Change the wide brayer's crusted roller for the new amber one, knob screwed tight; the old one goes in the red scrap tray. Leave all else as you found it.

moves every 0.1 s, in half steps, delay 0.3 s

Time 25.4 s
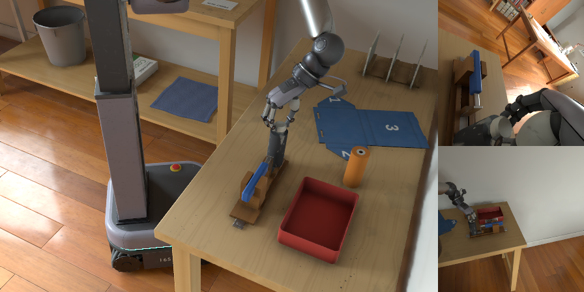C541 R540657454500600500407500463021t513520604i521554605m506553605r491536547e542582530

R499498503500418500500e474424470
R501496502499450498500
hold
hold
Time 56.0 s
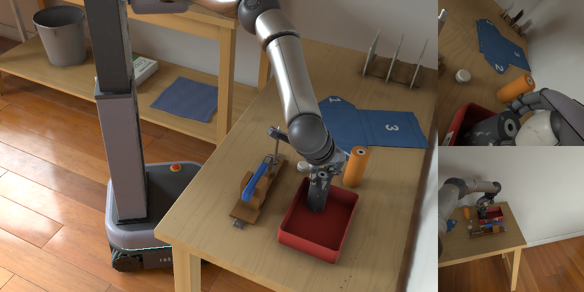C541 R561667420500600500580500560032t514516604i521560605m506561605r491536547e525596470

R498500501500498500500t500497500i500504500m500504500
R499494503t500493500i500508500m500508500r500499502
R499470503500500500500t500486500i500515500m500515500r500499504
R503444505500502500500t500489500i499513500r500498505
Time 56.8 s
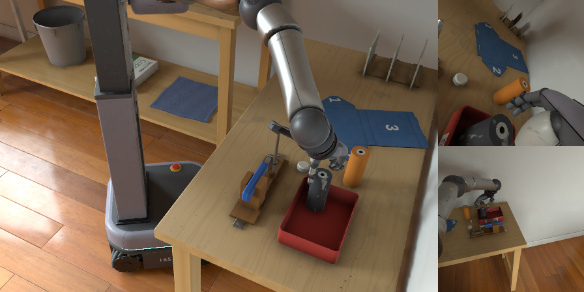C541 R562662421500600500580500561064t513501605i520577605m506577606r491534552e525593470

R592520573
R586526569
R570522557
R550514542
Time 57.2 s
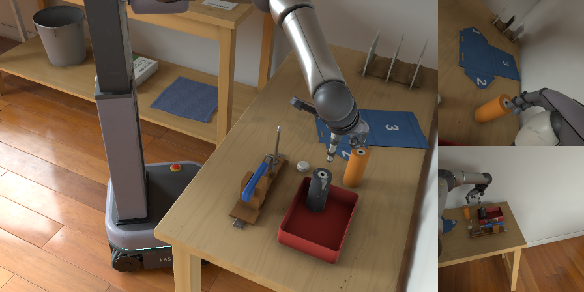C541 R574656431500600500580500560066t512500605i520578605m506579606r491534555e531587478

R528508524
hold
hold
hold
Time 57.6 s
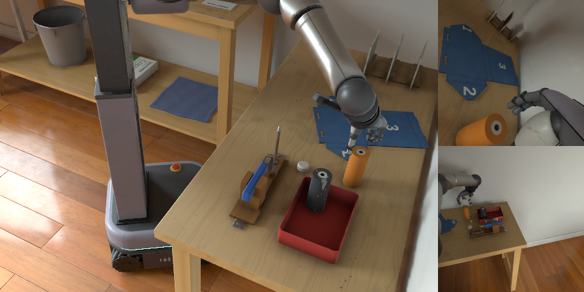C541 R586660440500600500580500560066t512500605i520578605m506579606r491534555e535591483

hold
hold
R496496502
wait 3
R499516503t500504500i500495500m500495500
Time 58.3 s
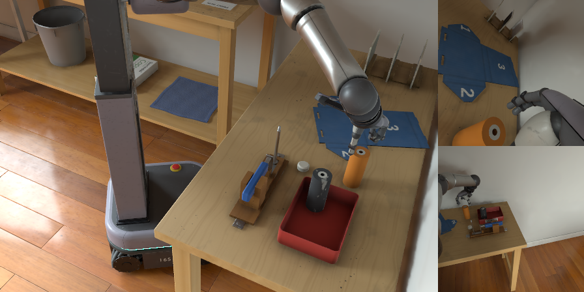C541 R587660440500600500580500560066t512500605i520578605m506579606r491534555e535591484

R499532503
R498542501t500504500i500495500
R498538501t500504500i500495500m500495500
R498526501t500504500i500495500m500495500
Rt500504500i500495500m500495500
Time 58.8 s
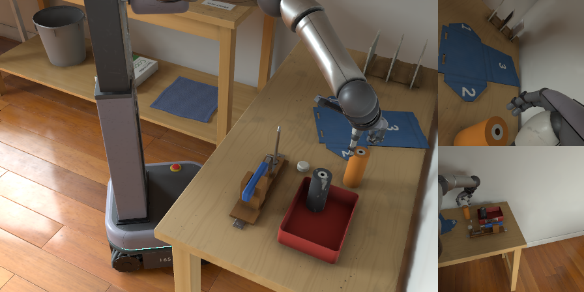C541 R587662441500600500580500560060t513502605i520575605m506575606r491534555e535593484

Rt500504500i500495500m500495500
Rt500504500i500495500m500495500
Rt500504500i500495500m500495500
Rt500504500i500495500m500494500
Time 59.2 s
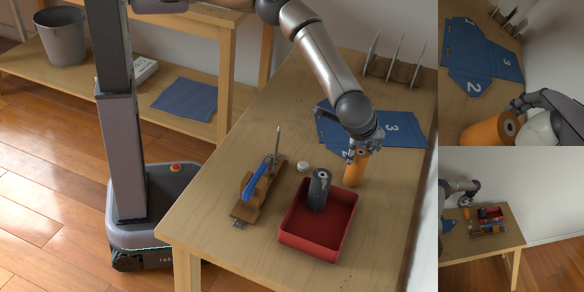C541 R587668440500600500580500560050t513506605i520569605m506570606r491534555e535597482

Rt500504500i500495500m500494500
Rt500504500i500495500m500494500
Rt500500499i500497500m500499500
Rt500509499i500497499m500496498
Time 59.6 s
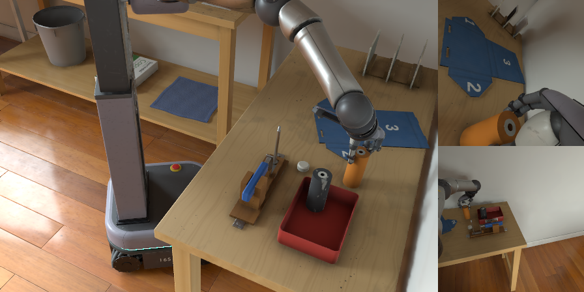C541 R587668440500600500580500560040t513511605i520563605m506564606r491534555e535597482

Rt501518497i499494498m499493497r500500498
Rt502523495i499491497m499490496
Ri499491498r500500497
Rt502522495i499489498m500488496
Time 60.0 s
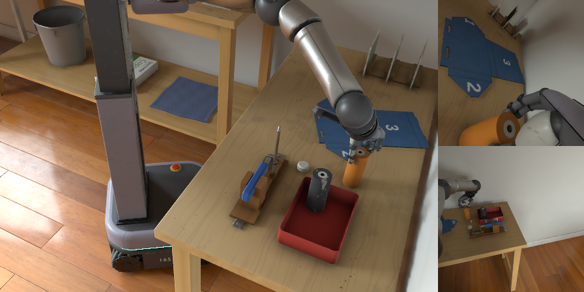C541 R587668440500600500580500560036t513512604i520560605m506561606r491534555e535597482

Rr500500498
R497492504t501521495r500500498
R496472504
R487448506r500500498
R470422511e507426523
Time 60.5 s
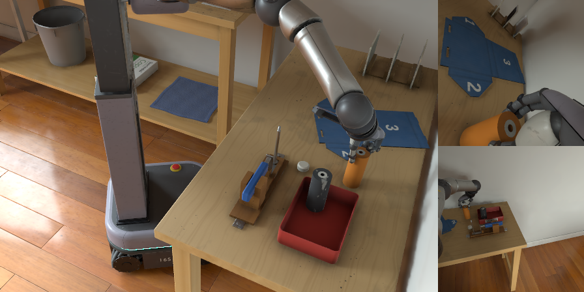C541 R587668440500600500580500560033t513514604i520559605m505561605r491534552e535597482

R448410517r500501498e504406536
R424410522
R406420526
R396428529r500501498
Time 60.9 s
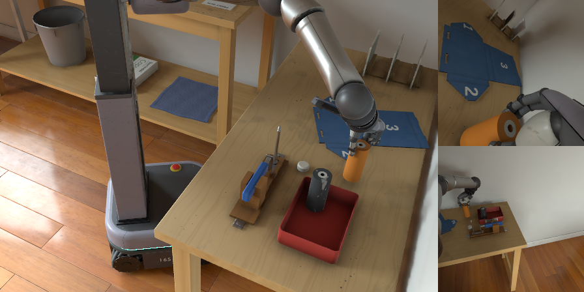C541 R585661441500600500580500560033t512514604i520559605m505560605r491534550e536590485

R393432533
R392434534
R393434533
R397440531
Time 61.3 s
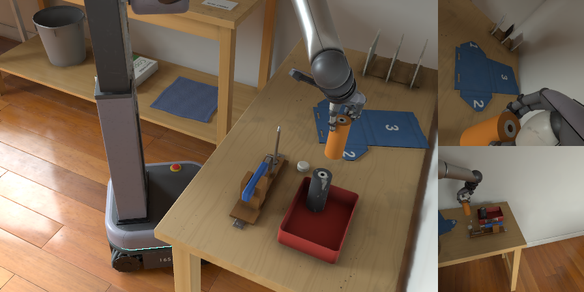C541 R571647445501600500580499560033t512514604i520559605m505560605r491535548e535572493

R405450529
R424472522
R447492515
R473502509
